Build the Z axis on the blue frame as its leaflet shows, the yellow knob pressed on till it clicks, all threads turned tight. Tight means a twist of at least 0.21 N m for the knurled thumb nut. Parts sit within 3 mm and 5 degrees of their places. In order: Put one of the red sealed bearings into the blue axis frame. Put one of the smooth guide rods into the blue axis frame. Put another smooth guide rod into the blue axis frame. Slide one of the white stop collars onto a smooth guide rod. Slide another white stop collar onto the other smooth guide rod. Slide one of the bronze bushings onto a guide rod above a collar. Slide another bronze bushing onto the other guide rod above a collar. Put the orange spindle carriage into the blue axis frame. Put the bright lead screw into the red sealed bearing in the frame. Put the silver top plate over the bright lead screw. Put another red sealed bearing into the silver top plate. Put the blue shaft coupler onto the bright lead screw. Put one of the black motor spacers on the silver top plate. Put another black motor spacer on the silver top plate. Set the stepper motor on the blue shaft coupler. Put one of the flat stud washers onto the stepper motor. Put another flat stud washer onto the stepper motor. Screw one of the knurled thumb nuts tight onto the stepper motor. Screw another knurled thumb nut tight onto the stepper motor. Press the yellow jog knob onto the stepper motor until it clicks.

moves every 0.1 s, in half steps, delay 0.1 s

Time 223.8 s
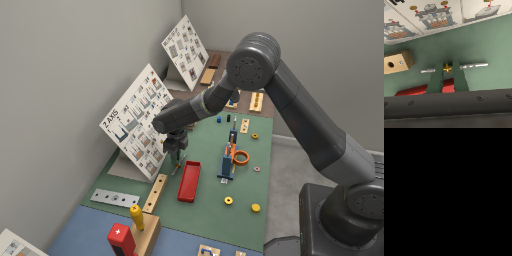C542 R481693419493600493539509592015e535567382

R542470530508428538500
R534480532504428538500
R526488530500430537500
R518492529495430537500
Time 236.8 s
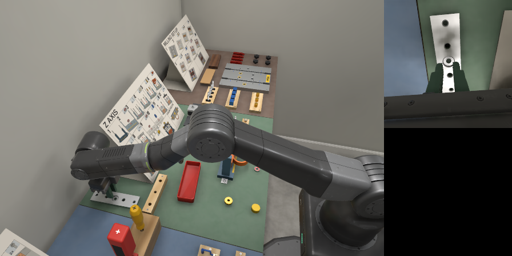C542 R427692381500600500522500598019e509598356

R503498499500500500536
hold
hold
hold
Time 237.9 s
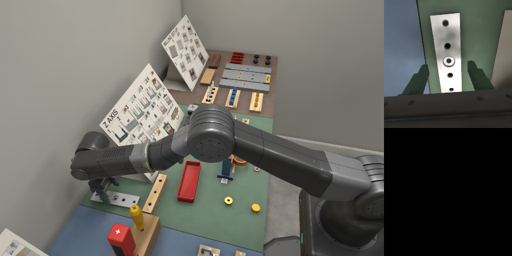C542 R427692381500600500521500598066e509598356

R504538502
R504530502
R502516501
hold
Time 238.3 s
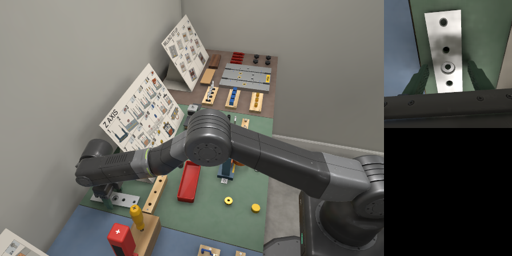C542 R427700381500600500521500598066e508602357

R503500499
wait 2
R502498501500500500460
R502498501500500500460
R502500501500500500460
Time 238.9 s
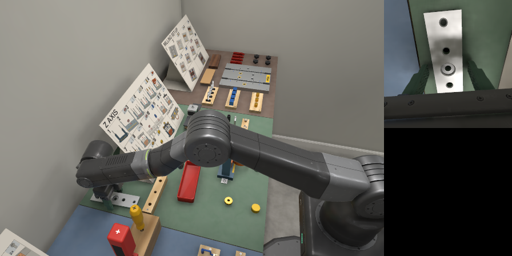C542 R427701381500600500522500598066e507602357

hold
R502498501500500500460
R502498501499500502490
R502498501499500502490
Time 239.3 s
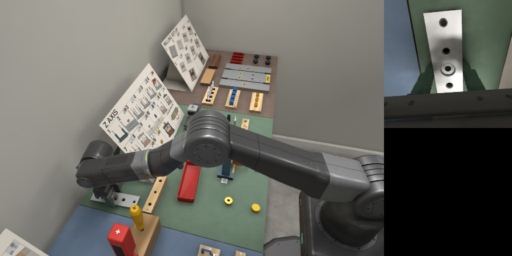C542 R427701381500600500521500598047e507602357

R503498499500502500490
hold
hold
hold
hold
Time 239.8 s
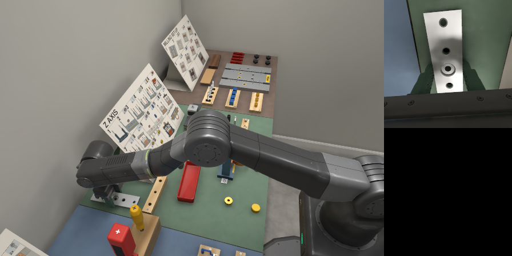C542 R427701381500600500522500597047e507602357

hold
R504470502500496500500
R509440504500490500500
R530416512499482502500
R554410520500474500500
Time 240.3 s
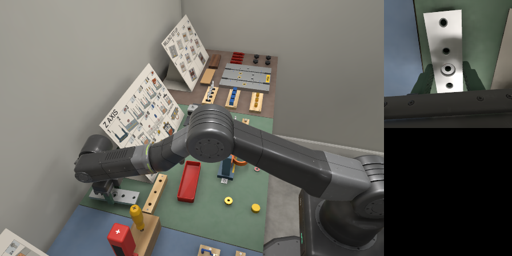C542 R429694382500600500517500598047e509598357

R572412530500470500500
R584422533500466500500
R591434536500462500500
R595440537501460498500
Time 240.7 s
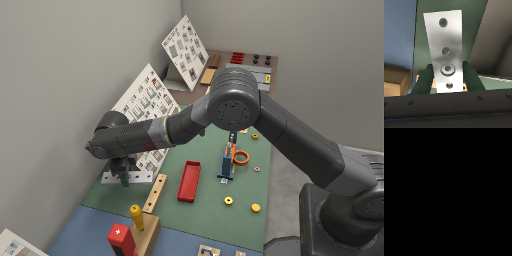C542 R444677388499600500494500600047e520577359

R598446536501458498500
R599448539501456498500
R600452540501454498500
R602456541501454498500
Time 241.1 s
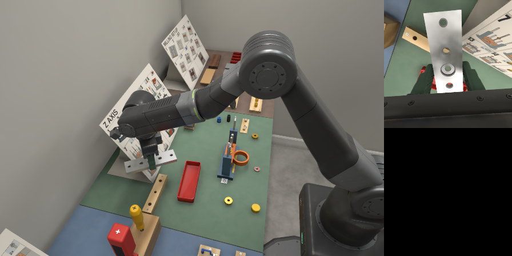C542 R464666396500600500463500593047e535560363

R603460539500454500500
R603462539500454500500
R604464541501456498500
R604466541501456498500
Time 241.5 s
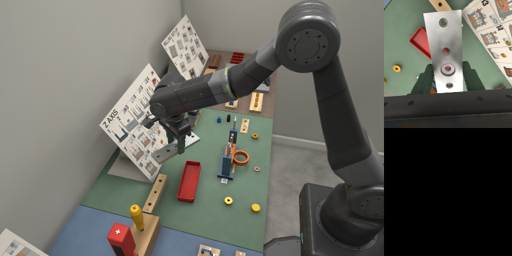C542 R486658404499600500434499575047e551548365

R604468541500458500500
R607470540500460500500
R607474540501462498500
R606478542501464498500
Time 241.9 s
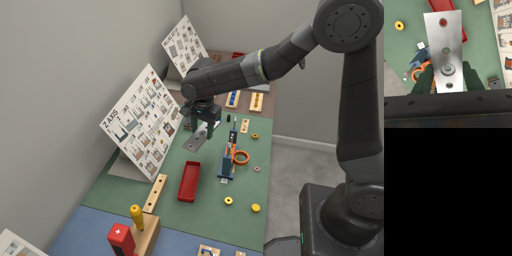C542 R508652413499600500414499551047e566540367

R604486541501468498500
R599494537501472498500
R573508528501480498500
R542520518500488500500
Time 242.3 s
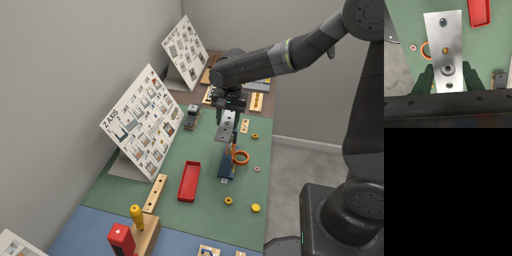C542 R530650421500600500405500531047e578535367

R517518505
hold
hold
hold
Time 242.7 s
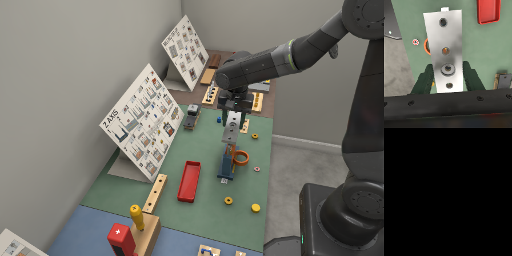C542 R533653423500600500404500527047e579535369

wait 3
R501498498
hold
hold
R501502498
R501506498
R501510498
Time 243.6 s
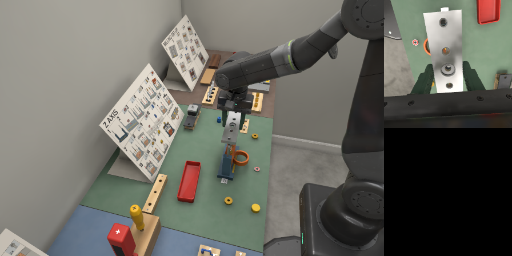C542 R533654423500600500404500528047e579535369

R501512498
R501510498
R501508498
R501504498
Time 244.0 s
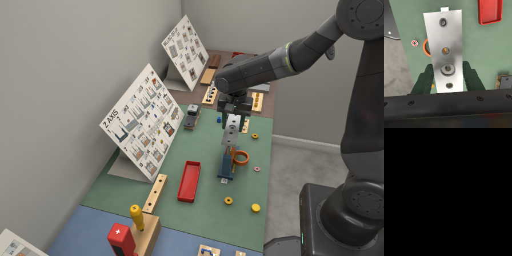C542 R533656422500600499404500527047e578536370

hold
hold
hold
R501518498
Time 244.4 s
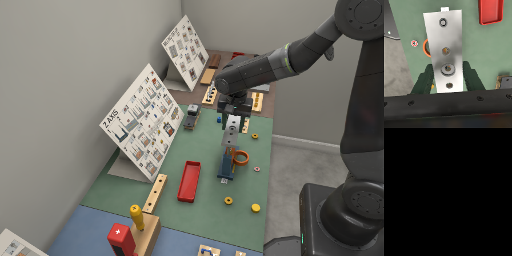C542 R533657422500600500404500527047e577536370

R501540498500500500500
R501548498
R501544498
R501536498
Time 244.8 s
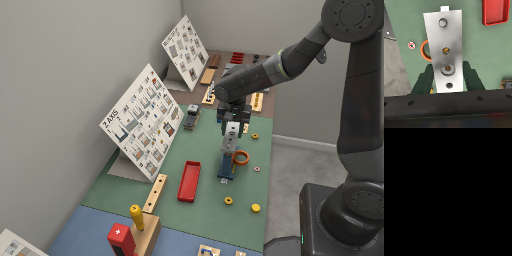C542 R533665422500600500404500527047e573538373

R501530498
R501522498
R501516498
R501508498
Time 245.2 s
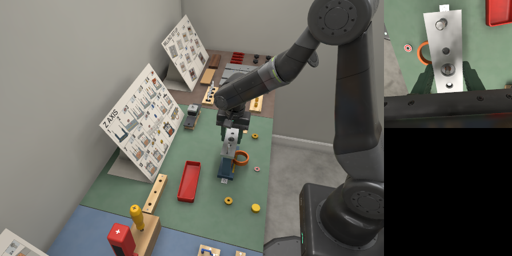C542 R533672423500600500404500527047e569541376

hold
hold
R501500498500500500510
R501500498500500500508
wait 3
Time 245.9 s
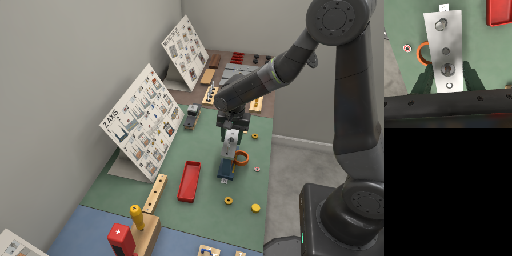C542 R533672423500600500404500527047e568541377

hold
hold
hold
R501472498
R503448497500498500500
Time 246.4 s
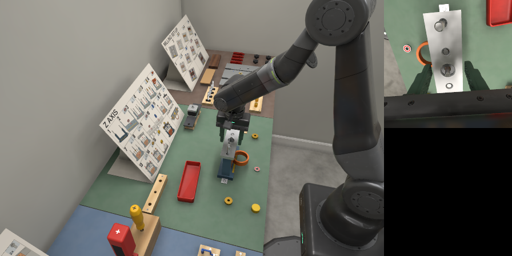C542 R533672422500600500404500527055e568541377

R516438494500494500500
R533446488500486500500
R558466476500476500500
R578492468500468500500
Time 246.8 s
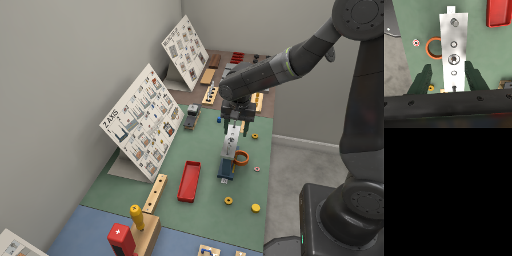C542 R537660421500600500402500520055e577536371

R584524466500462500500
R576552469500458500500
R560576475498456499500
R544590482498456499500
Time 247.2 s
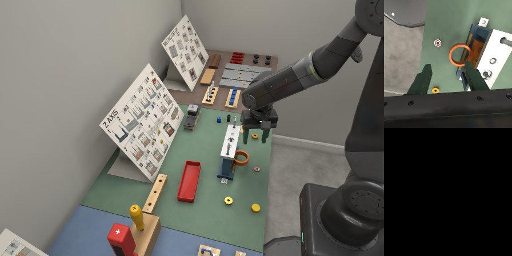C542 R554667414500600500400500491055e584534368

R528596490501460498500
R518592492503466499500
R509576495502474501500
R506558496500484500500
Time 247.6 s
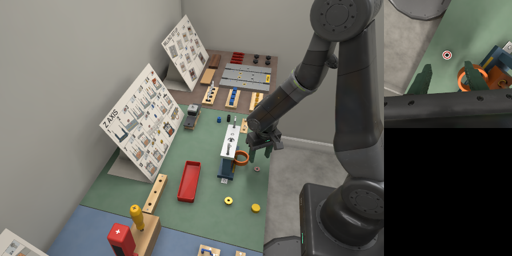C542 R559687412500600500407500464055e571541379

R503530499500492500500
R501510498
hold
R501498498
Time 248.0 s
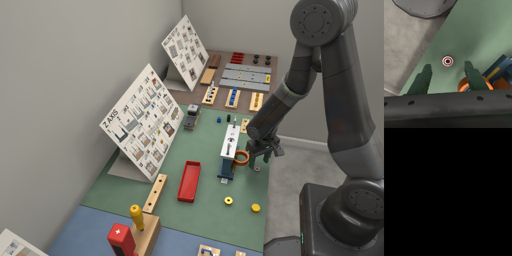C542 R559693412500600500409500459055e565546385

R501500498500500500482
R500516500
R500534500
R502538501
R502528501
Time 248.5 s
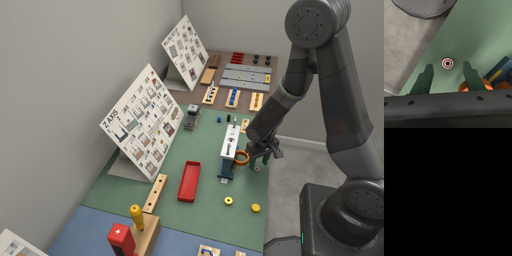C542 R559697412500600500409500459039e562549388

R500514500
R501504498
hold
hold
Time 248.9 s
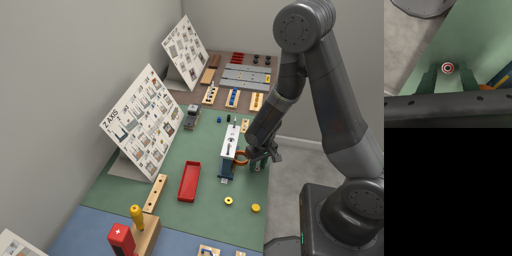C542 R559701412500600500409500459037e559552391

R501498498500500500462
hold
hold
hold
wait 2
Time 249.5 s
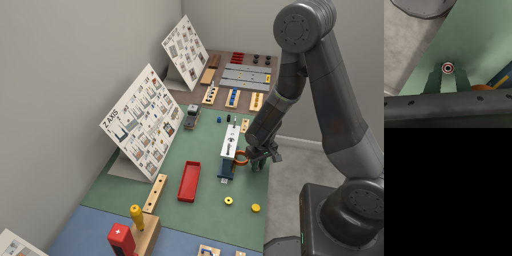C542 R559701412501600500409500459021e559552391

hold
hold
R500474500
R500444500
R498414499
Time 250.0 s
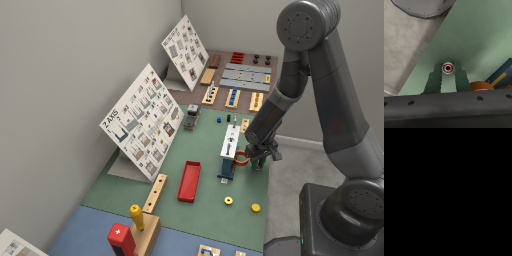C542 R559697412500600500409500459020e560550390

R496398500
R490392502
R483392504500500500500
R470394509
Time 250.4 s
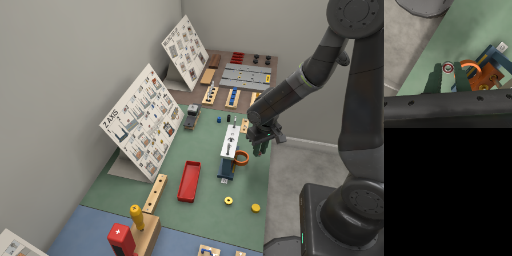C542 R558676413500600500409500459020e576538375

R460400514
R441418521
R426440527
R418482531
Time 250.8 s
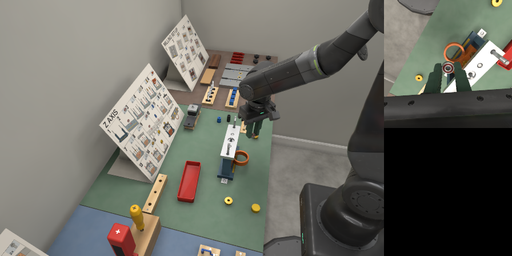C542 R547656417500600500409500459020e587532364

R420518530
R443540522
R472542510
R493526501
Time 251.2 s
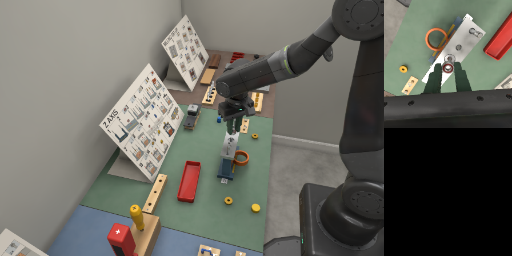C542 R533660422501600500409501459020e577536371

hold
hold
hold
R501504498
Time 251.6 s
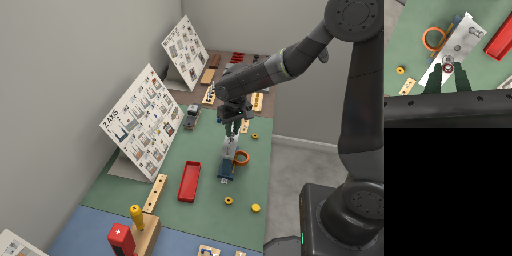C542 R533663422500600500409500459020e574538372

R500508500
R500512500
R503514499
R503514499
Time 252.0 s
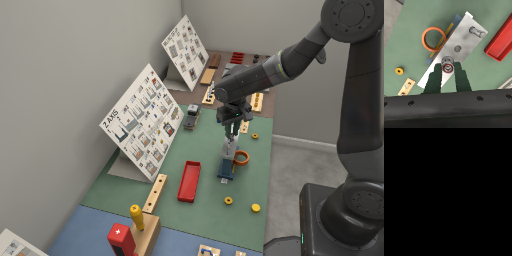C542 R533665423500600500409500459020e573538373

R501510498
R501504498
hold
hold
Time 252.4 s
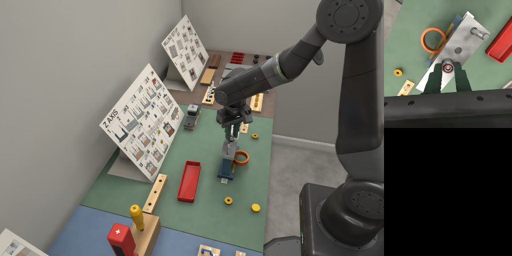C542 R533667422500600500409500459020e572539374

R501502498
R501506498
R501510498
R503512499
R503512499
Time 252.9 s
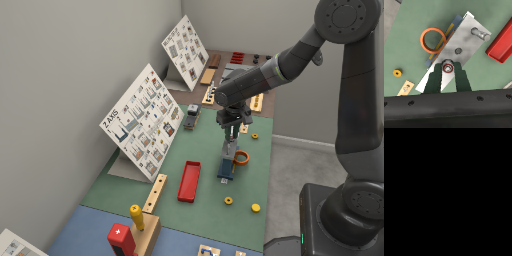C542 R533668422500600500409500459020e571540375

R501510498
hold
hold
R501500498500500500510
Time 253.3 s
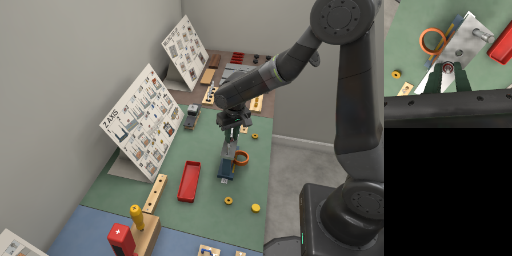C542 R533670422500600500409500459020e569540376

hold
hold
hold
hold
hold
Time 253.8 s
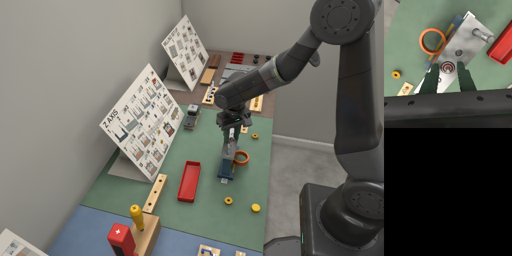C542 R533670422500600500409500459030e569540376

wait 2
R502472501500502500506
R500442504500506500500
R500420522500518500500
R499420545500528500500
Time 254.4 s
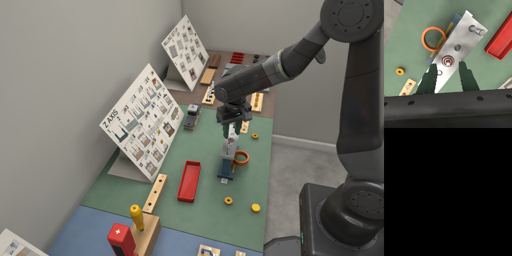C542 R533662423500600500407500462036e573538373

R495440574500536500500
R494468593500540500500
R491496605500546500500
R493514605500548500500
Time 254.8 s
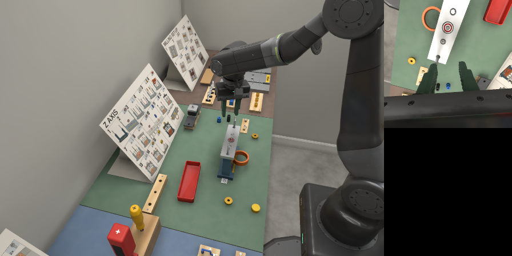C542 R532652440500600500401500489036e576538377

R494528604500550500500
R493538599503550499500
R493548595503550499500
R493556590502550501500
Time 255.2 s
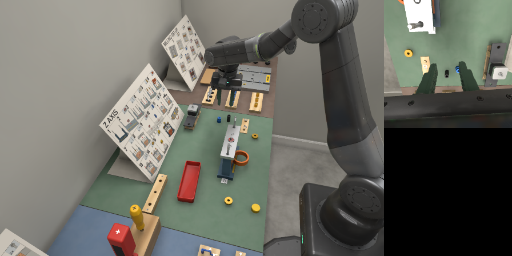C542 R530658462500600500403500526036e568548392

R494566582502550501500
R495574574502546501500
R496584561502542501500
R496586546502536501500
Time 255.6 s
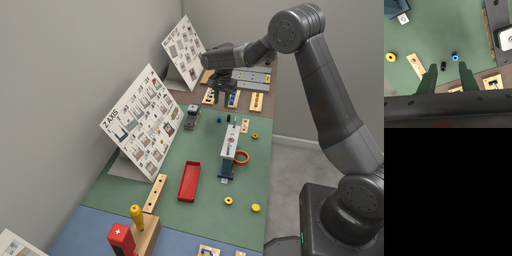C542 R528673480500600499418500558036e562561408

R497576527502526501500
R499558513502518501500
R501530503
hold
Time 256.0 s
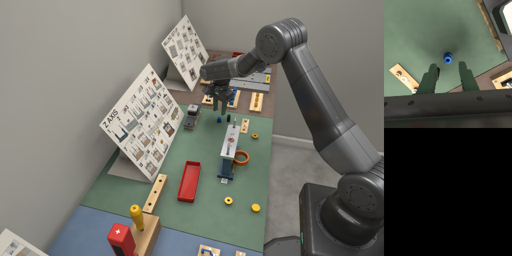C542 R528688485500600500430500572036e558573417

R501498498500500500500
hold
hold
R501512498
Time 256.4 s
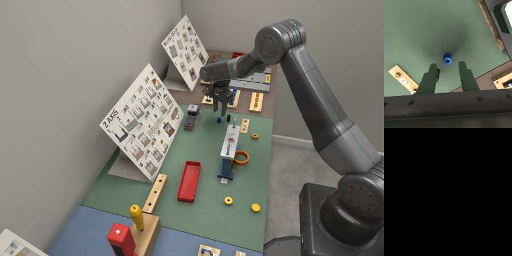C542 R528689486500600500430500572036e557574418

R503530499
R503546499
R502548496
R502538496
